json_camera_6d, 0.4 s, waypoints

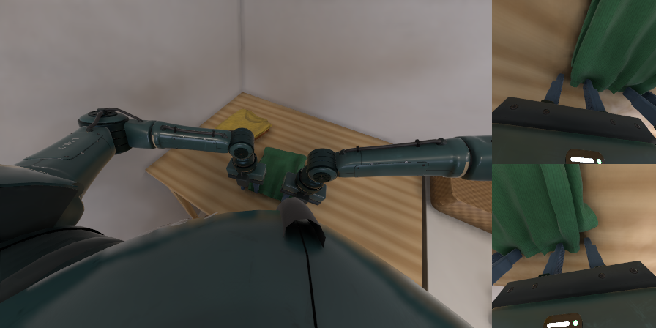R 148 123 536, -10 57 81, 94 33 -11, 38. L 13 82 567, 11 64 76, 94 18 -29, 38. Base. Head 14 53. Camera 1276, 0 -61 -79
{"right": {"position": [0.148, 0.123, 0.536], "rotation": [0.332, -0.750, 0.572, 0.938, 0.328, -0.115], "gripper": 0.038}, "left": {"position": [0.013, 0.082, 0.567], "rotation": [0.323, -0.749, 0.578, 0.940, 0.182, -0.290], "gripper": 0.038}, "base": [0.000, 0.000, 0.000], "head": [0.248, 0.919]}

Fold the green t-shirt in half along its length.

{"right": {"position": [0.148, 0.125, 0.539], "rotation": [0.332, -0.748, 0.575, 0.938, 0.326, -0.117], "gripper": 0.038}, "left": {"position": [0.013, 0.084, 0.569], "rotation": [0.324, -0.749, 0.578, 0.940, 0.182, -0.290], "gripper": 0.038}, "base": [0.000, 0.000, 0.000], "head": [0.248, 0.918]}
